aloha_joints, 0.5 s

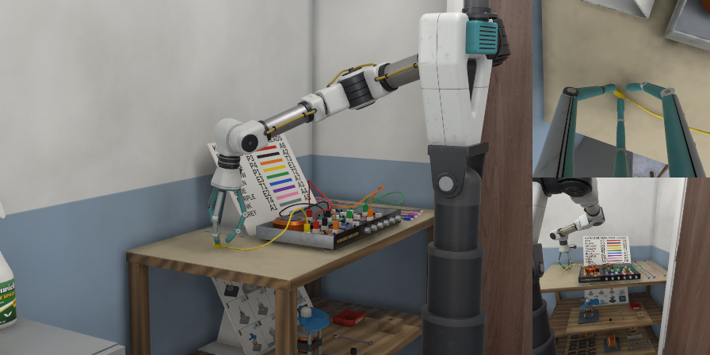R joints 74 14 -102 72 70 -67 -102, 676 -25 865, 15 -2 -99, -96 23 -15, 25, tips 0 -18 199, 16 9 200, -18 9 199. Torso joints 496. Base. Camera -606 1649 1345, 55 -82 -15, -83 -56 0
[1.287, 0.250, -1.783, 1.258, 1.226, -1.170, -1.781, 0.14, 0.000, -0.018, 0.199, 0.016, 0.009, 0.200, -0.018, 0.009, 0.199, 0.496, 0.000, 0.000, 0.000]

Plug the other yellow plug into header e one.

[1.275, 0.235, -1.787, 1.239, 1.220, -1.165, -1.781, 0.13, 0.000, -0.018, 0.199, 0.015, 0.009, 0.200, -0.014, 0.009, 0.200, 0.495, 0.000, 0.000, 0.000]
